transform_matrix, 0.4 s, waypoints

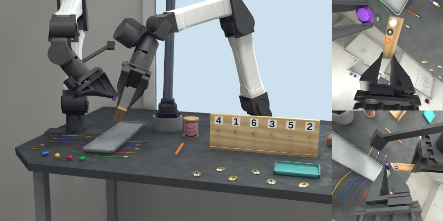R 235 -135 160, 0 63 -78, 72 54 44, 10. L 323 -92 140, 59 -25 -77, -9 92 -37, 25. Camera 1566 139 398, -97 -9 -21, -9 100 0
right matrix: -0.693 0.721 0.001 0.235 0.562 0.539 0.627 -0.135 0.452 0.435 -0.779 0.160; gripper: 0.010
left matrix: -0.803 -0.085 0.590 0.323 -0.284 0.925 -0.253 -0.092 -0.524 -0.371 -0.767 0.140; gripper: 0.025

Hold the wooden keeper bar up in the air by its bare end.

right matrix: -0.688 0.725 0.009 0.237 0.568 0.531 0.629 -0.135 0.451 0.438 -0.778 0.159; gripper: 0.007
left matrix: -0.803 -0.085 0.589 0.323 -0.284 0.925 -0.254 -0.092 -0.524 -0.371 -0.767 0.139; gripper: 0.015
